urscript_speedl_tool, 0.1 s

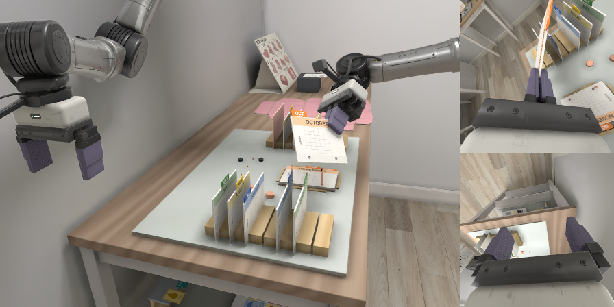R -269 219 492, 0 100 0, -94 0 34, 94. L 209 264 720, -44 49 -75, -51 56 66, 3. Base. Camera 1224, -2 40 92, 100 6 0

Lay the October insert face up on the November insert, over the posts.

speedl(in_tool([0.000, 0.000, 0.000, 0.00, 0.00, 0.00]), a=5) # right
rq_move(0) # right
speedl(in_tool([-0.044, 0.067, -0.090, 0.00, 0.35, 0.65]), a=5) # left
rq_move(255) # left
set_base([0.000, 0.000, 0.00])
